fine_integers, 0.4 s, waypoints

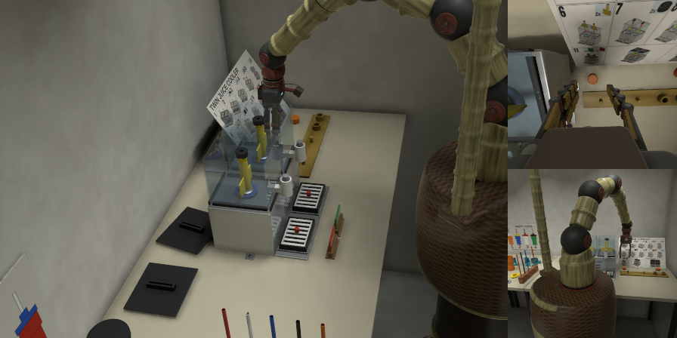R 690 207 139, 4 4 -100, 63 -77 -1, 61. Base. Camera -666 1104 1164, 70 -42 -58, -57 -82 -10
68973,20695,13919,-29332,-10462,-874,6145,0,0,0

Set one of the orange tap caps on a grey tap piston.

68765,20676,5997,-29334,-10472,-989,6145,9,8,0
